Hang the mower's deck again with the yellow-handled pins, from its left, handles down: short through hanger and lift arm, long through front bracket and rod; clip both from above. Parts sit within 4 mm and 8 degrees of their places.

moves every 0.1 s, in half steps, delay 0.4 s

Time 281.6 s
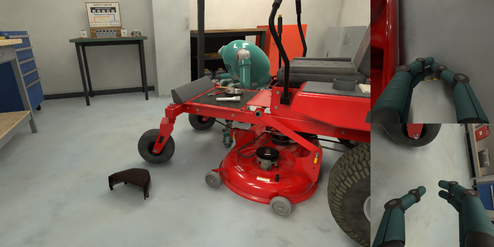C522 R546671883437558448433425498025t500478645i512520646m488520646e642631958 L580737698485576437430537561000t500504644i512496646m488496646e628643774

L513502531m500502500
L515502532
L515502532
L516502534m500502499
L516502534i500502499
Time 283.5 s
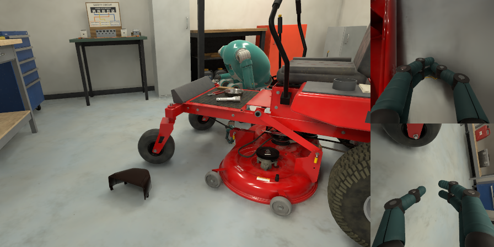C522 R546671883437558448433425498025t500478645i512520646m488520646e642631958 L589737717485576437430537561000t500504644i512496646m488495646e645647789

L518500545
L519502547
L519502547
L519500547
L518502545
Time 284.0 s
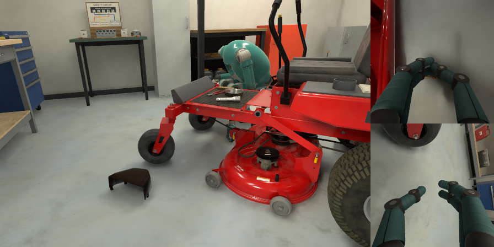C522 R546671883437558448433425498025t500478645i512520646m488520646e642631958 L592737725485576437430536561000t500504644i512496646m488495646e649647795

L516502539
L515502535
L512500529
L510502523
L506502513
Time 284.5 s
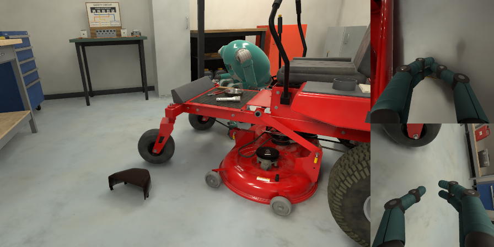C522 R546671883437558448434425498025t500478645i512520646m488520646e642631958 L597737737485576437430536561000t500504644i512496646m488495646e655647806

L502500506
hold
hold
hold
L497488497
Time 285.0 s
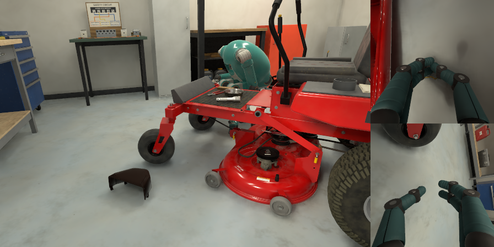C522 R546671883437558448433425498025t500478645i512520646m488520646e642631958 L600737744485576437430536561000t500504644i512496646m488495646e658646812

L496478495500504497500
L499472496503520492500
L503474500508536485500
L503482503513544481500
L501490504511546480500e541470414
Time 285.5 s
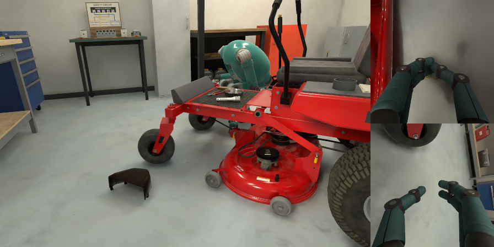C522 R546671883437558448433425498025t500478645i512520646m488520646e642631958 L600735744485577437430536561000t500504644i512496646m488495646e658645812

L501496504511546480500
L501496502513546481500
L501496502513546481500
L500498503513546481500
L500500503511544480500
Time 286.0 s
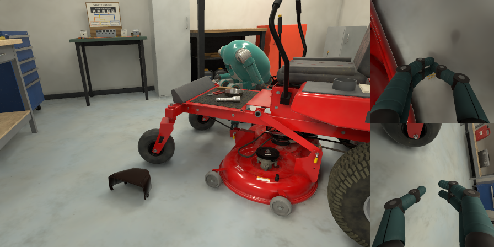C522 R546671883437558448433425498025t500478645i512520646m488520646e642631958 L600731745478584451463539584000t500504644i512496646m488495646e669640798

L498500501511544480500
L498500501513546481500e469458410
L500500503514546480500
L500500503513544478500
L498502504511544480500
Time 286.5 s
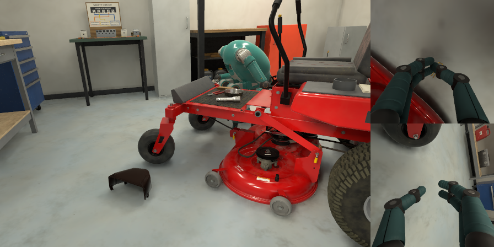C522 R546671883437558448433425498025t500478645i512520646m488520646e642631958 L600731747478593470509532594000t500504644i512496646m488495646e671630774

L497504503513546481500
L498504501513544481500
L497504503511544480500
L498504504511542480500
L500500500500500500500
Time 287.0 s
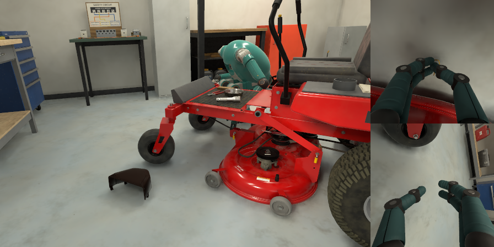C522 R546671883437558448433425498025t500478645i512520646m488520646e642631958 L600731748487599489553516583000t500504644i512496646m488495646e661620753

hold
hold
L500500500500500500500
hold
hold
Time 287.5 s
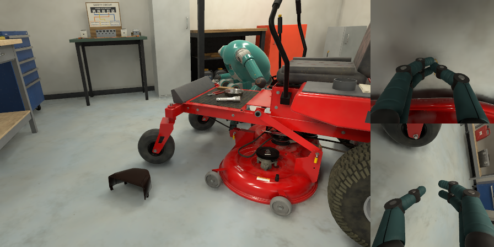C522 R546671883437558448433425498025t500478645i512520646m488520646e642631958 L601732749494600495568508573000t500504644i512496646m488495646e653617747

Le516514518
L498500501e531530539
L503502503e537538552
Le534538555
Le529538557
Le523540563
Le517540565
Le509540569
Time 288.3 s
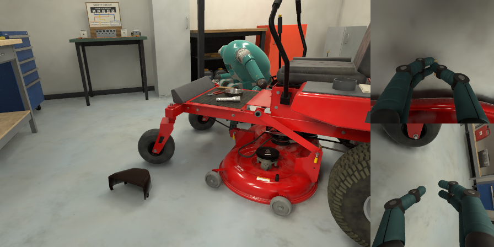C522 R546671883437558448433425498025t500478645i512520646m488520646e642630958 L600732749494600495568508573000t500504644i512496646m488495646e658622754

L501500502e504538568
Le497536569
L498500501500500500500e489536570
Le481534570
L501502502e484524551
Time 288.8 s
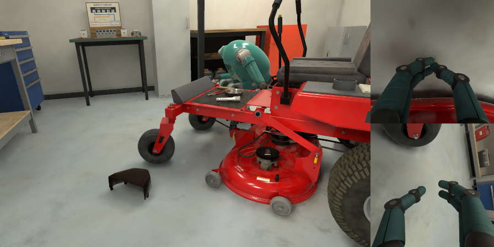C522 R546671883437558448433425498025t500478645i512520646m488520646e642631958 L601732749493600495568508573000t500504644i512496646m488495646e664633771

Le493510522
hold
hold
hold
Lt500501501i500499501m500499501
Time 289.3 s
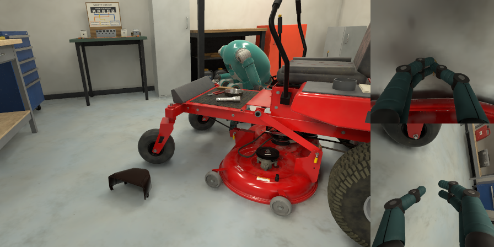C522 R546671883437558448433425498025t500478645i512520646m488520646e642631958 L601732749493600495568508573000t500504644i512496646m488495646e661641788

Lt500516506i500486504m500485505
Lt500536508i500458507m500467507
Lt500560503i500448504m500445503
Lt500556496i500451498m500447497
Lt500534495i500469496m500463495
Lt500518494i500477494m500478494
Lt500508497
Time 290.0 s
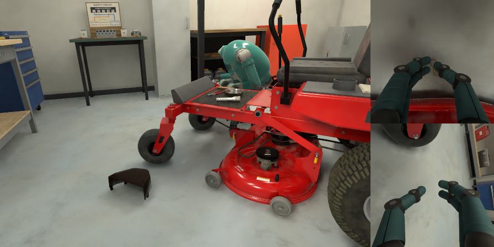C522 R546671883437558448433425498025t500478645i512520646m488520646e642631958 L601732749493600495568508573018t500518650i512483651m488483651e661642789

hold
Lt500494499i500505499m500505499
L500504500502504499500t500488499i500511499m500511499
L500508500503506497500m500511499
L500508500502506496500t500490499i500510499m500510499
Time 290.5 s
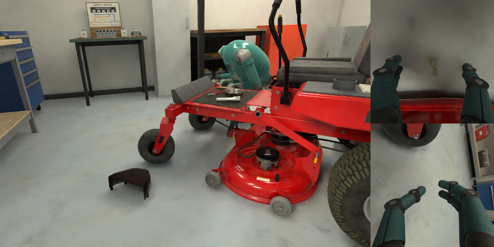C522 R546671883437558448433425498025t500478645i512520646m488520646e642631958 L601732749493600495568508573126t500573646i512429648m488428648e661642789

L498508501500506497500t500493500i500511500m500512500
L498508501502506499500t500493500i500512500m500513500
L500508500503506497500t500494500i500512500m500513500
L499508498502506496500t500494500i500512498m500512496
L500508500500506497500t500494500i500512493m500512491
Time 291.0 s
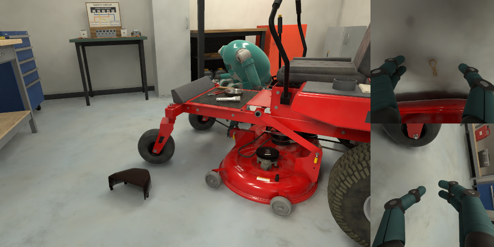C522 R546671883437558448433425498025t500478645i512520646m488520646e642631958 L601733749495600496570506571106t500562645i512439647m488439646e660642788

L501508502502506499500t500492500i500513487m500514485
L500508500503506497500t500491498i500512486m500512488
L497508500503506497500t500490494i500511490m500511492
L498508501500504497500t500491491i500510495m500510497
L500506500500504497500t500490487i500509498m500506499
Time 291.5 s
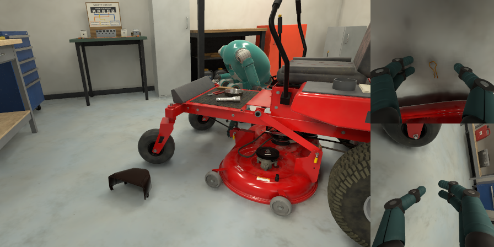C522 R546671883437558448433425498025t500478645i512520646m488520646e642631958 L601735749497600498574503567077t500552645i512458645m488459643e658642786

L500506500502504499500t500489489i500505500m500505500
Lt500490493i500503500
Lt500493497
Lt500494499i500501500
Lt500495500
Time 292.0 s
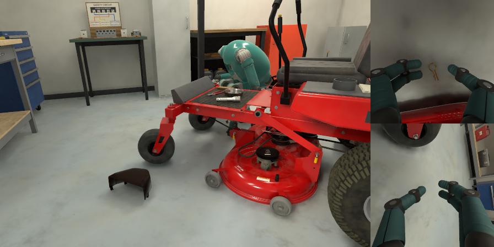C522 R546671883437558448433425498025t500478645i512520646m488520646e642631958 L601738749500600499578501563045t500537637i512475631m488476631e656642784

Lt500496500
hold
hold
hold
hold
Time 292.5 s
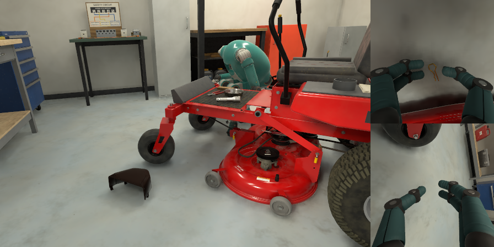C522 R546671883437558448433425498025t500478645i512520646m488520646e642631958 L601738749500600500578500562031t500525629i512478631m488478631e655642784

hold
L501500502
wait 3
L500504500
L501510502
L501514502
L500512500
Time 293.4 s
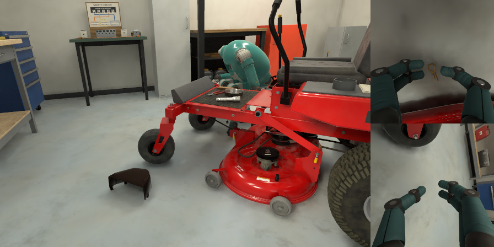C522 R546671883437558448433425498025t500478645i512520646m488520646e642631958 L601738749500600500578500562028t500523629i512478631m488478631e656642784

L500508500
L500508500
L500508500
hold
L500502500
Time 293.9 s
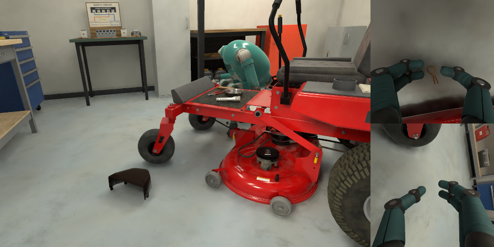C522 R546671883437558448433425498025t500478645i512520646m488520646e642631958 L601741749500600500578500562028t500523629i512478631m488478631e654643784

L500502500
hold
hold
Lt500498500i500503500m500503500
Lt500496500i500505500m500505500
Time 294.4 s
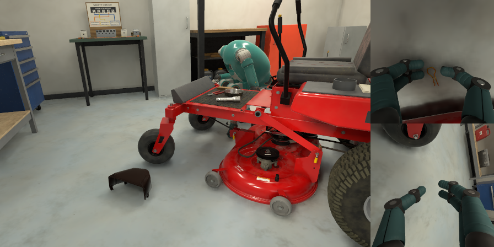C522 R546671883437558448433425498025t500478645i512520646m488520646e642631958 L601742749500600500578500562028t500523629i512478631m488478631e654643784

Lm500505500
Lt500496500i500505500m500505500
Lt500497500i500505500m500505500
Lt500497500i500505500m500505500
Lt500497500i500505500m500505500
Lt500496500i500505500m500505500
Lt500496500i500505500m500505500
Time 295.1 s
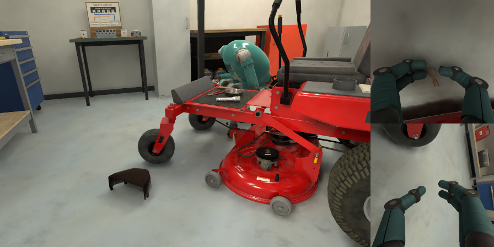C522 R546671883437558448433425498025t500478645i512520646m488520646e642631958 L601742749500600500578500562020t500520629i512482631m488483631e653643784

Lt500501500i500505500m500501500
L500502500i500505500
Li500505500m500500499
Lt500496498i500500499m500503498
Lt500494498i500500499m500504498
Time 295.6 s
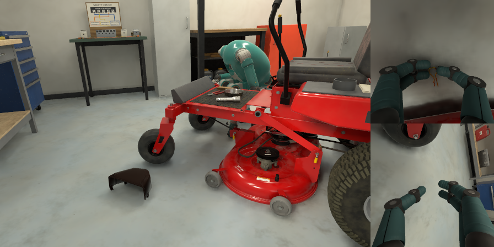C522 R546671883437558448433425498025t500478645i512520646m488520646e642631958 L601742749500600500578500562010t500516630i512490631m488488632e654643784

Li500500499
Lm500505498
L500502500
hold
hold
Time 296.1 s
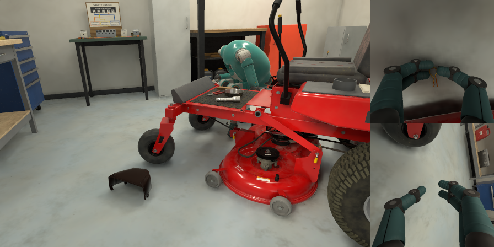C522 R546671883437558448433425498025t500478645i512520646m488520646e642631958 L601742749500600500578500562008t500516630i512494630m488488631e653643784

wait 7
L500492500
L500486500
L500482500
L500482500
L500482500
L500482500
L500482500
L500484500
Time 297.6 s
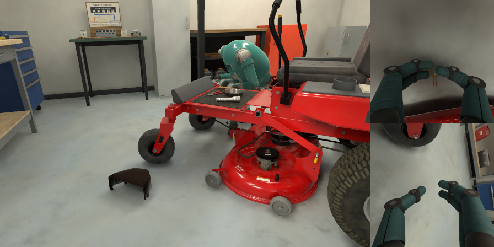C522 R546671883437558448433425498025t500478645i512520646m488520646e642631958 L601740750500600500578500562007t500515630i512494630m488488632e655643784

L500490500
hold
L502500499
hold
hold
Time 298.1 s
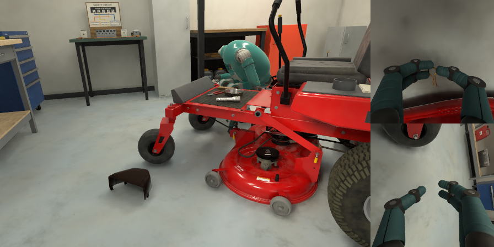C522 R546671883437558448433425498025t500478645i512520646m488520646e642631958 L601735750500600500578500562007t500515630i512494630m488488632e658641784

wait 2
L496490495495492510500
L492480488490482519500
L493474485487476522500
L491474487487476522500
L490476485487478525500
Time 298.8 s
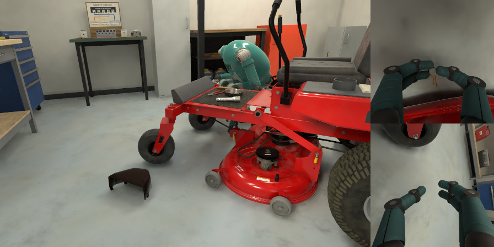C522 R546671883437558448433425498025t500478645i512520646m488520646e642631958 L601734749500600500578500562007t500515630i512494630m488488632e658641784

L491478484487478525500
L493478485488476523500
L492478488490476525500
L491478487490478525500
L490478485487478525500t500497498m500507496
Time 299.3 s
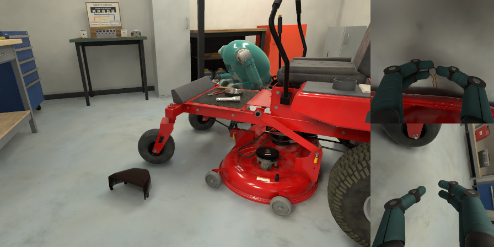C522 R546671883437558448433425498025t500478645i512520646m488520646e642631958 L599728745481597487562522575007t500515630i512494630m488488632e665641792

L490480485487478525500
L491480487490478525500
L490480485490478525500
L490480482488480526500
L490478479488480526500
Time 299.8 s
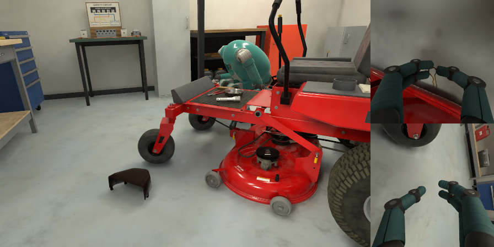C522 R546671883437558448433425498025t500478645i512520646m488520646e642631958 L596721741464589471537542583007t500515630i512494630m488488632e668641804

L490478479490480528500
L490476477490480528500
L490476474490480528500
L489474469490480528500
L490472464491482529500
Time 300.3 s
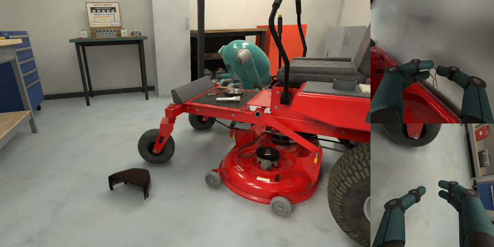C522 R546671883437558448433425498025t500478645i512520646m488520646e642631958 L593715736452575454508556583007t500516630i512494630m488488631e667641813

L496472461491482526500
L501470462490480528500
L508472467490480528500
L515472468488480526500
L522474470490480525500
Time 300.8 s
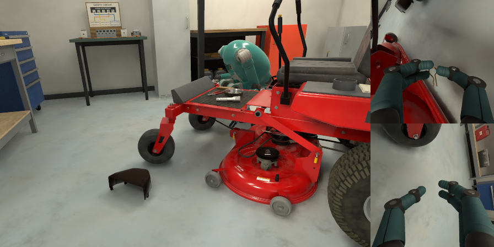C522 R546671883437558448433425498025t500478645i512520646m488520646e642631958 L590708727444556439477561576007t500516630i512494630m488488631e664643817

L529474472490480528500
L533472471490480528500
L533472471490482528500
L528472462489484530500
L519470452491486532500
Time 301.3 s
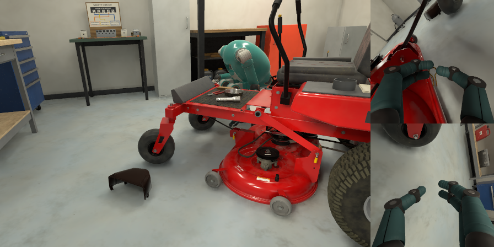C522 R546671883437558448433425498025t500478645i512520646m488520646e642631958 L593699718446535424449558563007t500516630i512494630m488488631e662644817

L507468441494490532500
L499468432495494531500
L493472437497496527500
L491478450500498521500
L491484463502500514500
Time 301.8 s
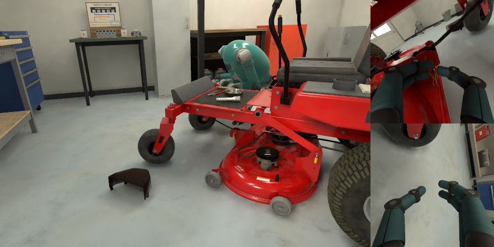C522 R546671883437558448433425498025t500478645i512520646m488520646e642631958 L601691707452513413425545548007t500516630i512494630m488488631e663643811

L492490473501500507500
L495494485501500504500
L499498496
hold
hold
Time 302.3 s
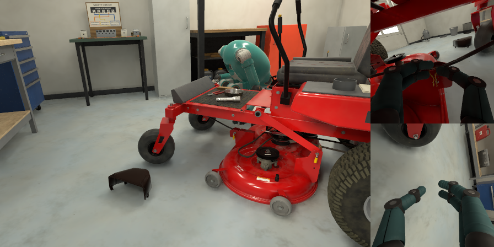C522 R546671883437558448433425498025t500478645i512520646m488520646e642631958 L599684692453500412415528545007t500516630i512494630m488488631e661643797

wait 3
L496498495
L492498488500502500500
L491500487
L492502488503502500500
L495502494
hold
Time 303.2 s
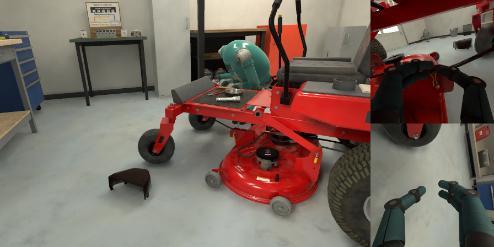C522 R546671883437558448433425498025t500478645i512520646m488520646e642631958 L598683690453500412415526545007t500516630i512494630m488488631e660643795

hold
hold
hold
hold
hold
L502502499
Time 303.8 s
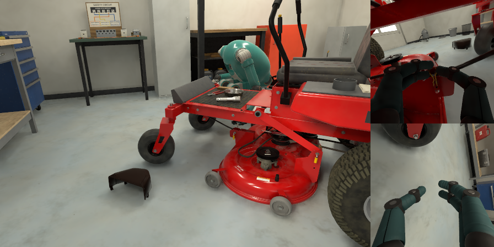C522 R546671883437558448433425498025t500478645i512520646m488520646e642631958 L597683688452501412415525547007t500516630i512494630m488488631e659643792

hold
L502504499
L502506499
L500506500
L498506501
hold
L500502500
hold
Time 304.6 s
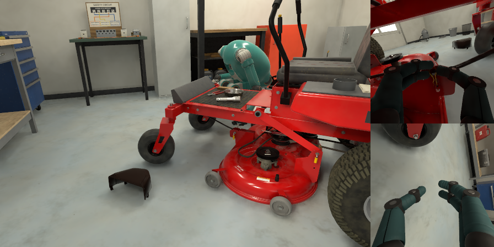C522 R546671883437558448433425498025t500478645i512520646m488520646e642631958 L597684687452501412415525547007t500516630i512494630m488488631e659643792

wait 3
L500502500
L503506500
L502508499
L500510500
L500510500
L500508500
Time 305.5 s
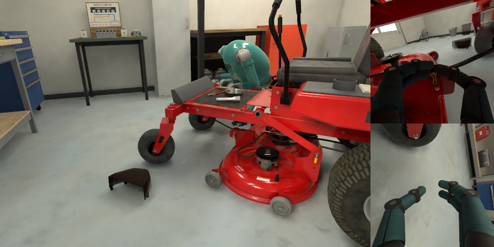C522 R546671883437558448433425498025t500478645i512520646m488520646e642631958 L597685688452501412415525547007t500516630i512494630m488488631e659643791

L500504500
L500506500
L500506500
L500504500
L500506500
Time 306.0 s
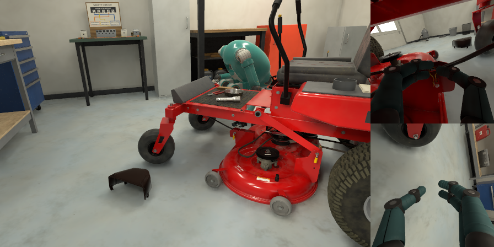C522 R546671883437558448433425498025t500478645i512520646m488520646e642631958 L597687688452501412415525547007t500516630i512494630m488488631e658643790

hold
L500500500
L501500502
hold
hold
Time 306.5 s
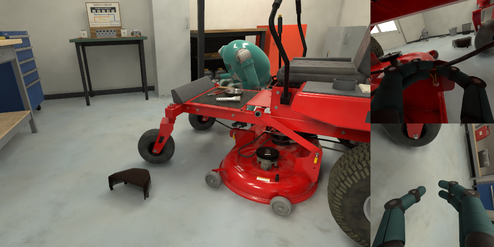C522 R546671883437558448434425498025t500478645i512520646m488520646e642631958 L597688687452500412415525547007t500516630i512494630m488488631e657643789

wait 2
L500504500
L500506500
L500508500
L501508502
L500502500
